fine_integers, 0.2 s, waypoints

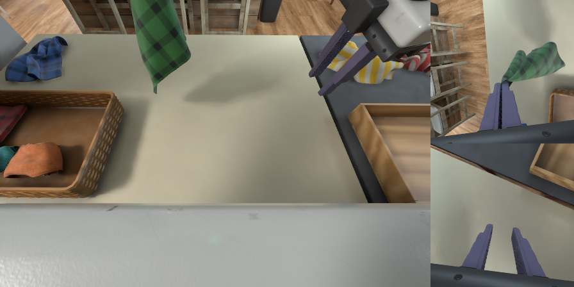R 426 -219 906, 21 0 -98, -95 -25 -20, 36. L 492 126 1146, 55 1 -84, -83 -8 -54, 2. Base. Head 0 60. Camera 137 0 1145, 50 0 -87, 0 -100 0
42563,-21927,90578,-23746,18395,-2499,3623,49194,12591,114615,-19796,18158,-5813,179,0,0,0,-1,10459

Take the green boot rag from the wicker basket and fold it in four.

42578,-21916,90598,-23743,18393,-2499,3623,48483,11195,114744,-18900,18630,-5887,0,-6,0,2,-11,10454
